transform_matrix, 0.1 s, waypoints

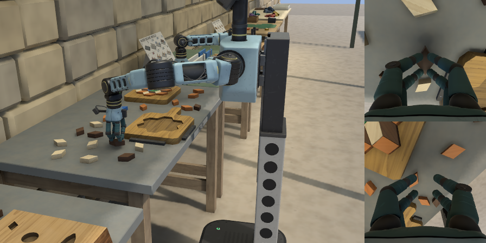R 393 -390 115, 0 0 -100, -90 -44 0, 31, tips 19 -23 131, 19 23 131, -19 23 131, -19 -24 131. L 514 262 45, 0 0 -100, 4 -100 0, 6, tips 19 11 130, 19 -12 130, -19 -11 130, -19 11 130. Base. Camera -93 1655 672, 22 -91 -35, -97 -23 -1
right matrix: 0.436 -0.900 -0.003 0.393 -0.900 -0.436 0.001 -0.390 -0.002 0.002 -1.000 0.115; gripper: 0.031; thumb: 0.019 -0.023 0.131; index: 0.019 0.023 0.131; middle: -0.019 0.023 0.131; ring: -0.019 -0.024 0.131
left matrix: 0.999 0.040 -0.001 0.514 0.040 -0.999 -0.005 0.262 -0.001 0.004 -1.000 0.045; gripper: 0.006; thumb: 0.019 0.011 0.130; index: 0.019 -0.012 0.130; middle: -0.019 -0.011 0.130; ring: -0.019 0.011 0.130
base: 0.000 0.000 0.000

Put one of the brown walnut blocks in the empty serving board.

right matrix: 0.430 -0.903 -0.002 0.392 -0.903 -0.430 0.002 -0.390 -0.003 0.001 -1.000 0.115; gripper: 0.030; index: 0.019 0.024 0.131; middle: -0.019 0.024 0.131; ring: -0.019 -0.023 0.131
left matrix: 0.997 -0.083 0.001 0.485 -0.083 -0.997 -0.002 0.222 0.002 0.002 -1.000 0.087; gripper: 0.000; thumb: 0.019 0.003 0.127; index: 0.019 0.000 0.125; middle: -0.019 0.000 0.125; ring: -0.019 -0.001 0.125
